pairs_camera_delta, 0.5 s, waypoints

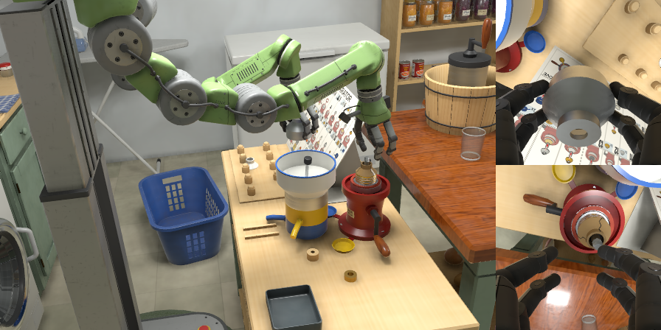R 339 -44 1330, 22 84 50, -37 -40 84, 44, tips 19 -30 146, 18 30 147, -18 30 146, -18 -30 146. L 156 -110 1532, 21 81 54, -65 -30 70, 66, tips 18 41 146, 18 -41 146, -18 -41 147, -18 41 147. Base. Camera 856, -7 -89 -46

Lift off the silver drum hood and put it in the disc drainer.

R: position x=-2 y=-7 z=+32 rotation rx=+0.4 ry=+0.1 rz=-0.3 grip=+1 thumb thumb_x=+0 thumb_y=+0 thumb_z=+0 index index_x=+0 index_y=+0 index_z=+0 middle middle_x=+0 middle_y=+0 middle_z=+0 ring ring_x=+0 ring_y=+0 ring_z=+0 | L: position x=-43 y=+84 z=+78 rotation rx=-0.4 ry=-10.4 rz=-4.6 grip=-15 thumb thumb_x=+0 thumb_y=-12 thumb_z=-2 index index_x=+1 index_y=+18 index_z=-3 middle middle_x=+1 middle_y=+18 middle_z=-3 ring ring_x=+0 ring_y=-19 ring_z=-3 | base forward=+0 left=+0 turn_left=+0.0
